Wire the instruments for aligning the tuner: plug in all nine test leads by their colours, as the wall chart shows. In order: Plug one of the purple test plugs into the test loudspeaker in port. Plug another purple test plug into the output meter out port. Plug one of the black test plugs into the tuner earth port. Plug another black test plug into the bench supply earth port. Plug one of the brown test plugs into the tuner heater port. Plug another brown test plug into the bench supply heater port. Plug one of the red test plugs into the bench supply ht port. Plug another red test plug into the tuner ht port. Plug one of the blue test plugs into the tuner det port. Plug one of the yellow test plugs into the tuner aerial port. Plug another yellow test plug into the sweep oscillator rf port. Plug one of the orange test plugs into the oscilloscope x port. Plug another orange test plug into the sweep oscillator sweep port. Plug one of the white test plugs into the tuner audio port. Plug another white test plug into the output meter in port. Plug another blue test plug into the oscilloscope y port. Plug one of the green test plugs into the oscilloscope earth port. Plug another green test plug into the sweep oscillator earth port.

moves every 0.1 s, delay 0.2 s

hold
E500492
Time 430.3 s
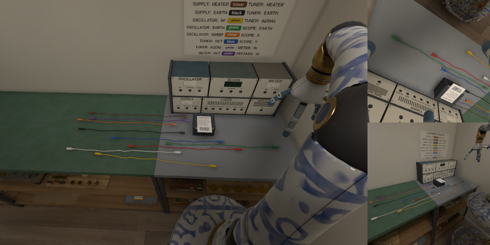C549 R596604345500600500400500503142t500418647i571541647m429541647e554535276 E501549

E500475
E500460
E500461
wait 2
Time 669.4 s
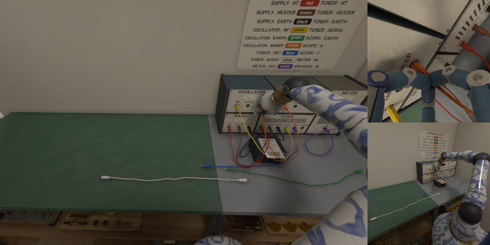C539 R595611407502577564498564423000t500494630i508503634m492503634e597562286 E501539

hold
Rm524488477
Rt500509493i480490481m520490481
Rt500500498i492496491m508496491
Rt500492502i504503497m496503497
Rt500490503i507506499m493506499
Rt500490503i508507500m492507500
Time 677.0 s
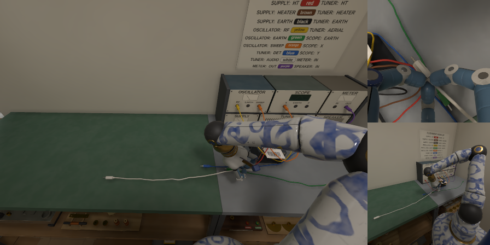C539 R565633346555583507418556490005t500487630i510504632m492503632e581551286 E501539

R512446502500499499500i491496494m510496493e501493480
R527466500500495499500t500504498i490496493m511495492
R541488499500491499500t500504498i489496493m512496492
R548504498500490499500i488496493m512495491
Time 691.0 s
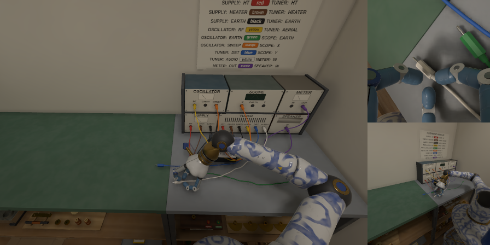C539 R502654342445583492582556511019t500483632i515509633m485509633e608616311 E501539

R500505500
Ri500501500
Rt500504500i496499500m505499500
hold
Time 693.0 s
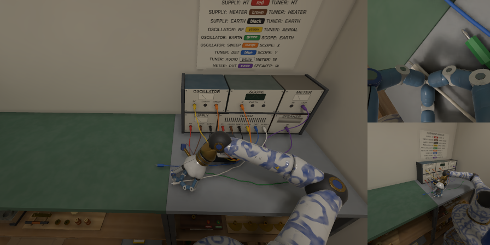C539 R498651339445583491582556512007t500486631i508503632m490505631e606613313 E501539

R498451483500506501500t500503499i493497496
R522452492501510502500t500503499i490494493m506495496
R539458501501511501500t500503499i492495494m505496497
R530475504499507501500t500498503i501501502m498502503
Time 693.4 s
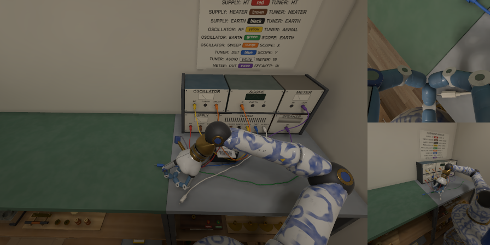C539 R498631333444583498583556505001t500489630i506502631m493503630e607601309 E501539

R511492502t500502503i497500502m502500503
Ri498500501
R500500500500500500500t500505501m504499501
Rt500505500i498499499
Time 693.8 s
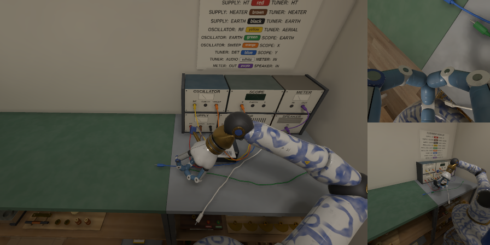C539 R506624334443582501582557500001t500490633i506503634m492503633e611600303 E501539

Rt500502499i497499498m503499498
Rt500503497i494497496m505498496
hold
Rt500503498m505497497
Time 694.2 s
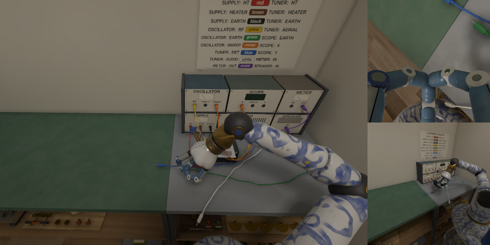C539 R506624334443582501582557500000t500492633i506503634m494504633e611600303 E501539

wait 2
Rt500502499i497498497m503498498
Rt500497499i503501498m497501499
Rt500493500i508505499m492504499
Rt500492500i509505499m491505499
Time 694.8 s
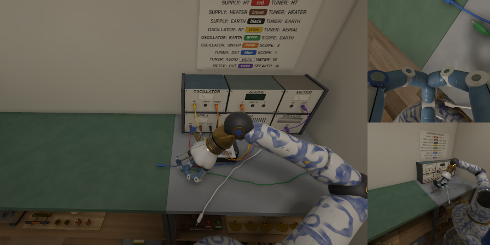C539 R506624334443582501582557500000t500491633i507503634m493503633e611600303 E501539

Rt500494500
hold
Ri501501500m500501501
hold
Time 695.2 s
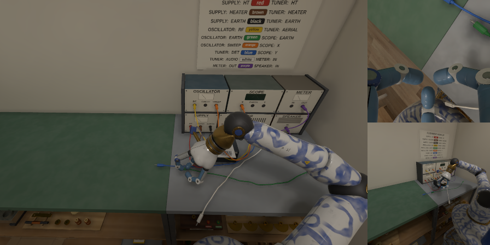C539 R506624334443582501582557500019t500483633i515508633m485508632e611600303 E501539

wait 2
R501492499500497500500
R503482497500492500500
R508484494500485499500
R514497489500478499500
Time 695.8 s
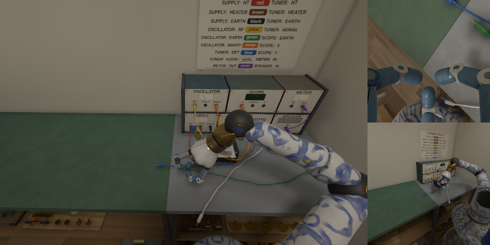C539 R506621333443582498582557504018t500483633i515508633m486508633e610600304 E501539

R518511485500475499500
R520522483500474498500
R521529482500474498500
R522531481500473498500
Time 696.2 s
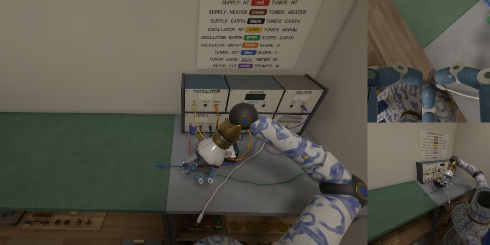C539 R514624327449583480576555533018t500483633i515508633m486508633e610608307 E501539

R521535482500474498500e498533505
R517540485500475498500e501524501
R512538489500479498500
R507531493500485498500e499511501
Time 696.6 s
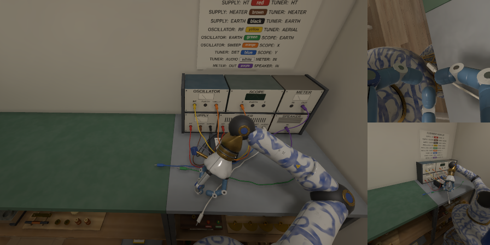C539 R522639319461584462559554560018t500483633i515508633m486508633e611621307 E501539

R502520498500492499500e499506501
R500509500e499503501
R500502500
hold
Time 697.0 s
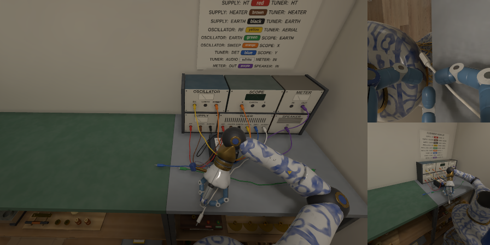C539 R524649317468584457551554567018t500483633i515508633m486508633e611625308 E501539

hold
R499503499
R497509497
R497512496
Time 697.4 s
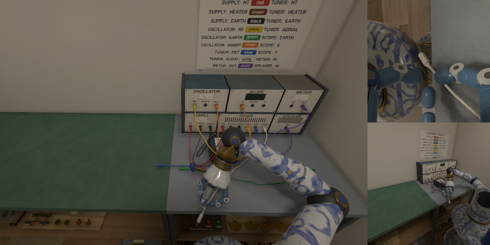C539 R524649317468585457551553568018t500483633i515508633m486508633e611625308 E501539

R498512497e501499497
R499511498e503495496
R499510499500500499500e502494498
R500506500e501495499
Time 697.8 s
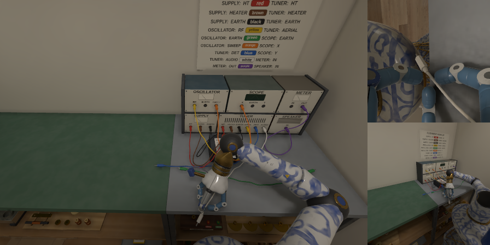C539 R523654316468585457551553568018t500483633i515508633m486508633e612626306 E501539

Re502497498
R500502500t500501500m501501500
Rt500505500i496499501m505499500
hold
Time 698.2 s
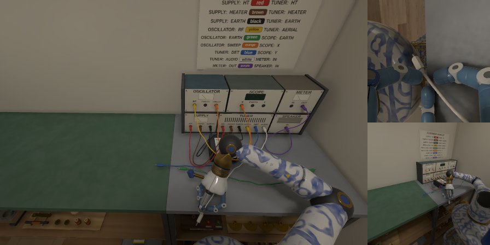C539 R523656316469585457551553568017t500483633i515507632m486507632e612624306 E501539

Rt500505500m505499500
Rt500505500i495499500m505498500
Rt500505500i495499500m504498500
Rt500505500i495499500m504498500
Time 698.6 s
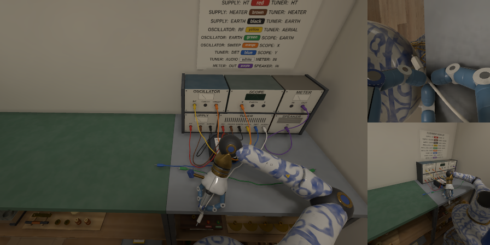C539 R523656316469585458551553568007t500489633i512505633m490505632e612624306 E501539

Rt500505500i495499500m505498500
Rt500505500i494499500
Rt500506499i494498499m506498499
Rt500503498i496500498m503499498
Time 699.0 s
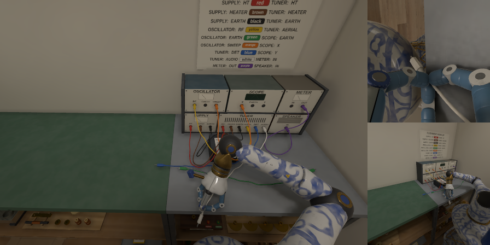C539 R523656316469585458551553568000t500493634i509503634m493503634e612624306 E501539

Rt500506495i493498495m507497495
Rt500508494i490496493m510495493
Ri489496493m511495493
R500499500500501500500t500511492i486494490m513493490
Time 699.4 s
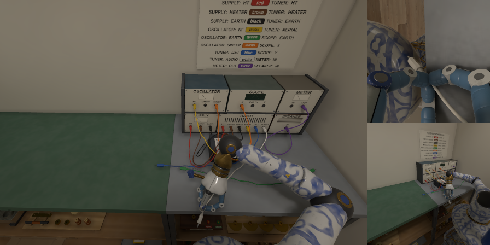C539 R523656316469585457551553568000t500494634i509503634m493503634e612624306 E501539

R501491503500504501500t500515487i480490483m519490482
R502483506500506501500t500518484i477489479m522488478
R502478507500508501500
R501478507499509501500
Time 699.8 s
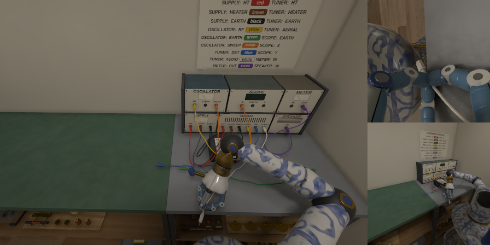C539 R524652317466585459554553565000t500495634i507502633m493503633e613622305 E501539

R501479508499511501500
R500481510499514501500
R498486512499518501500
R496491515500522501500e507495488
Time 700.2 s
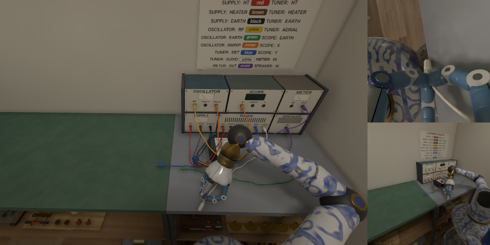C539 R524643321458584465564554554000t500495634i507503633m493503633e615616302 E501539

R494494516500524501500
R493496516499526502500
R493497516500526502500
R494499515500525501500
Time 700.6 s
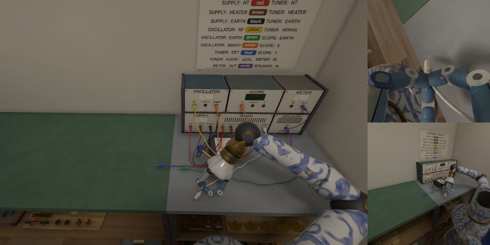C539 R521640328448583481578556528000t500495634i508502633m493503633e618613297 E501539

R495502513500522501500t500517485
R498506510500518502500
R502512506500512501500
R504517504500507500500
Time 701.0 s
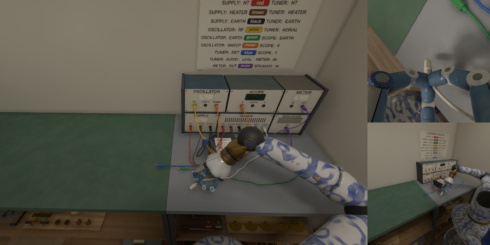C539 R519641334443582498582557501000t500495634i508502633m493503633e620608291 E501539

R505518502
R506518500
R507518499501501500500
R507518499e503513493
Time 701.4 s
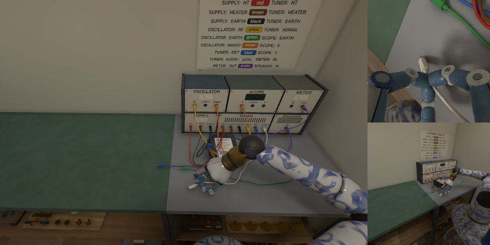C539 R521648336443582502582557496000t500495634i508503633m493503633e621611288 E501539

R506517499500500500500e503515495
R505514500
R503508500
hold
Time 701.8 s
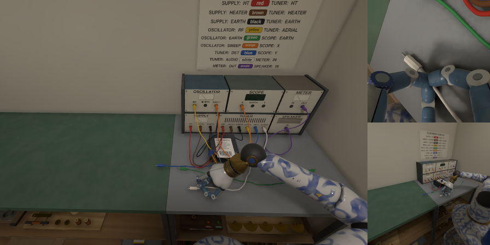C539 R523656335442581503581558496000t500495634i508502633m493503633e623618285 E501539

hold
R500500500500500500500
hold
hold
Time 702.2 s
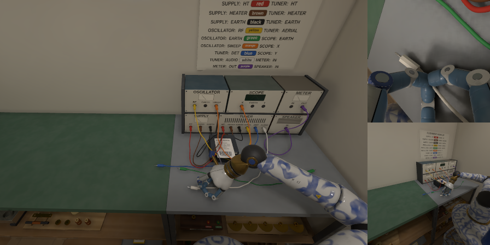C539 R524656335442582502582558495000t500495634i508502633m493503633e623617285 E501539

hold
R500500500
hold
hold
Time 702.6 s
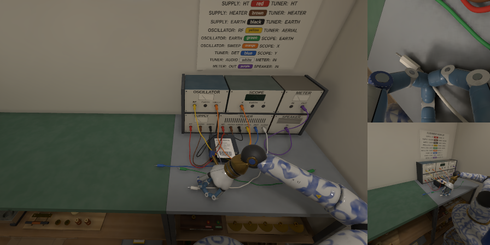C539 R524656335442582503582558495000t500495634i508502633m493503633e623617285 E501539

hold
hold
hold
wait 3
Rt500516485i479490480m521488480
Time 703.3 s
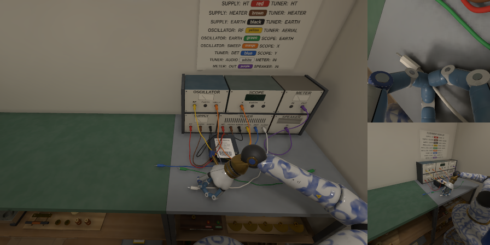C539 R524656335442582503582558495000t500495634i508502633m493503633e623617285 E501539

Rt500507491i487495488m513493488
Rt500493496i501503496m498502496
Rt500487499i509508499m490507499
Rt500484502i510509501m489508501
Rt500490502i510508502m489508502
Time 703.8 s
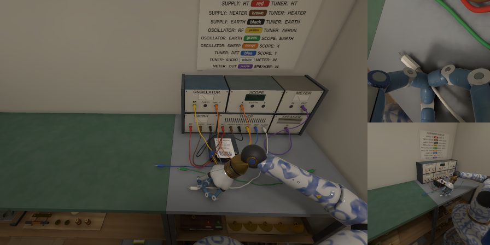C539 R524656335442582503582558495005t500489631i510504631m491504630e623617285 E501539

Rt500496500i508507502m491506502
Rt500500499i506506502m493506502
R500499500t500502499m496504502
R500494500i503504502
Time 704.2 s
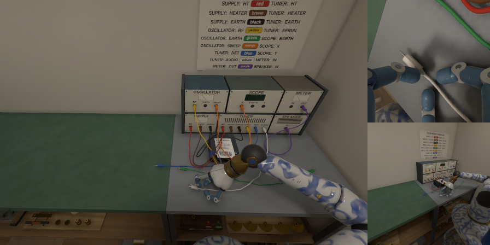C539 R524656335442582503582558496026t500480633i518510632m481510632e623617285 E501539

R500489500t500502500i498500501m502500501
R500484500i496497500m504497500
R500482500t500502500i496496499m505497499
R499483500t500499500i499498499m501499499
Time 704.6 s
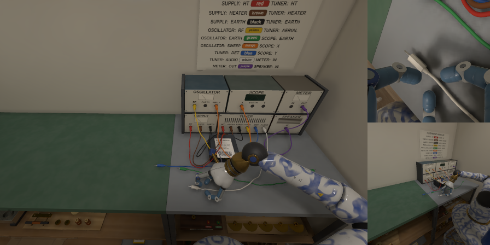C539 R524651335442582503582558495026t500482632i519512633m481512633e623615285 E501539

R499486500t500504498i494496496m506496496
R500493500t500501500i498499500m502498500
Rt500503498i494497497m506496497
Rt500498501i501501502m499501502
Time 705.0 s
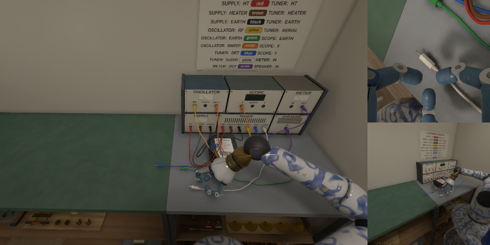C539 R523646335442582503582558496017t500484631i514508631m486508631e622611285 E501539

Rt500499501i501500501m499501501
R500501499500499500500i502501502
R498506496500496499500
R497510494500494498500
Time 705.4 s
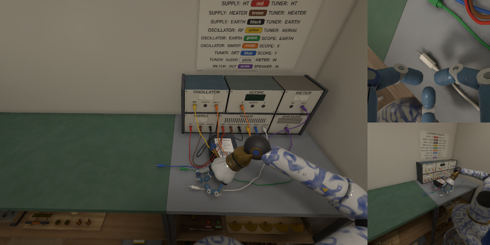C539 R523646335442582502582558496018t500483632i514508632m486508632e622612285 E501539

R497510494500494498500
R498508495500495499500
R499505497
hold
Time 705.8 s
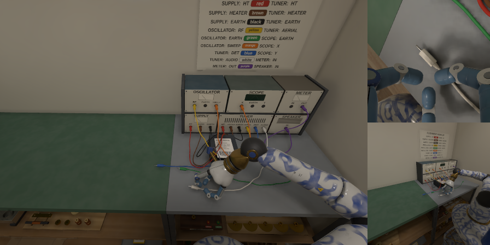C539 R522650333444583498583556503018t500483632i515508633m485508632e622613287 E501539

hold
R494503504500501500500
R490507507
R490510507500501500500e495505512
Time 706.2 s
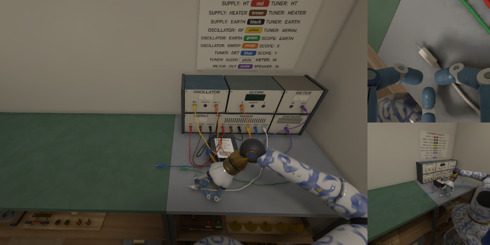C539 R521651333444583497583556503018t500483632i515508633m485508632e621613288 E501539

R493510505501501500500
R496510503
R499509501
R500505500
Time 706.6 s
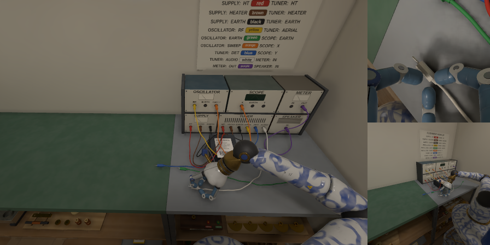C539 R518655335444583498583556502018t500483632i515508633m485508632e620615292 E501539

Rt500503500i498500500m502500501
Rt500505500i496499500m503500501
Rt500501500m504500501
Rt500499500i496498500m504499500
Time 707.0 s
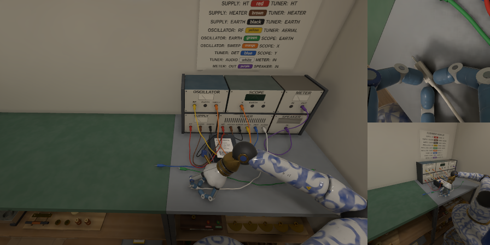C539 R518656336444583499583556502015t500485632i513507632m486506632e620615292 E501539

Ri498499500m504499500
Ri500501500m505499500
hold
Rm505499500
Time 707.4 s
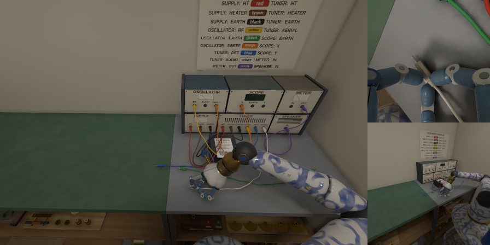C539 R518656336444583499583556502011t500484632i511505632m490504632e620615292 E501539

Rt500501500i497499499m502500499
Rt500503499i494498498m504499497
Rt500504498i494498497
hold
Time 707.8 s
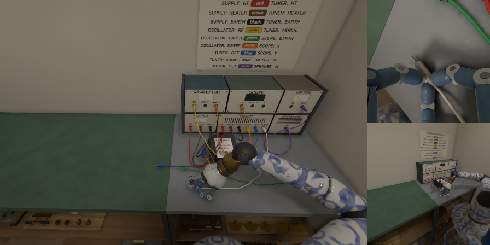C539 R518656335444583499583556502010t500484632i512505632m491504632e620615292 E501539

Rm505499497
Rt500503499i493497496m506498496
hold
R500500499t500504499i492496495m507497495
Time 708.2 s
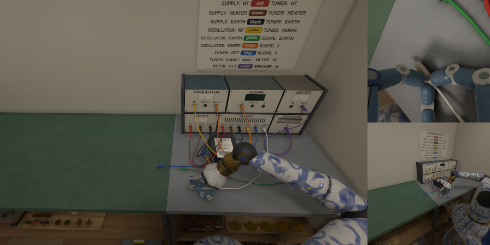C539 R518656336444583499583556502008t500486630i511505632m491504632e620615292 E501539

R502489494i491496494m508497494
R505474489t500504499i490496494m509496494
R509458484t500504499i491497494m509497494
R512448482499502500500i490497494m510497494e504480483
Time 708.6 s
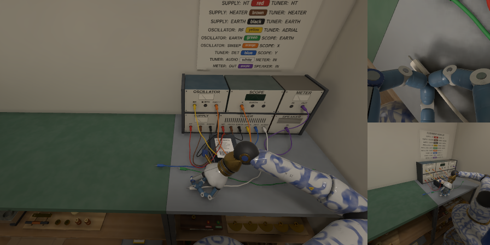C539 R519651333444583499583556502003t500490629i509503631m492502631e621613289 E501539

R521446487500507501500t500504498i489496493m511496492
R530449496500513502500t500504498i488495492m512495492
R539454504500519502500t500505498m513495491
R544460511500523501500t500506497i487495490m514495490
